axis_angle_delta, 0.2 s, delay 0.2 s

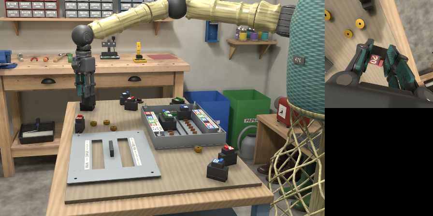R 912 -423 139, 0 0 -100, 62 -78 0, 33. Base. Camera 1054 1020 528, -30 -90 -31, -95 31 2

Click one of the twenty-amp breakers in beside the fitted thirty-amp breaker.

position: -4.1 3.8 2.9; rotation: -0.05 0.00 1.00 6.2; gripper: 2.3
base: 0.0 0.0 0.0
